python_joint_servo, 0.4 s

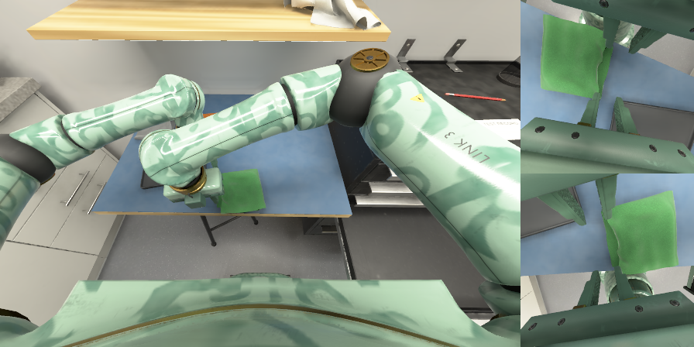R joints 102 -15 -105 92 115 -92 126, 341 135 878, 8 -2 -100, 16 -99 4, 26. L joints 77 38 -76 105 125 -118 -66, 436 148 877, -20 -7 -98, -15 99 -4, 27. Torso joints 281. Base. Head 0 58. Camera 158 0 1301, 53 0 -85, 0 -100 0
right.servo_j([1.773, -0.259, -1.828, 1.609, 2.001, -1.613, 2.202])
right.gripper.move(0.026)
left.servo_j([1.351, 0.657, -1.319, 1.837, 2.183, -2.066, -1.152])
left.gripper.move(0.027)
torso.move(0.281)
base.move(0.000, 0.000, 0.000)
head.move(-0.001, 1.013)

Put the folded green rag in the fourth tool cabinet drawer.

right.servo_j([1.776, -0.214, -1.830, 1.659, 1.985, -1.600, 2.204])
right.gripper.move(0.031)
left.servo_j([1.369, 0.614, -1.337, 1.808, 2.196, -2.074, -1.129])
left.gripper.move(0.032)
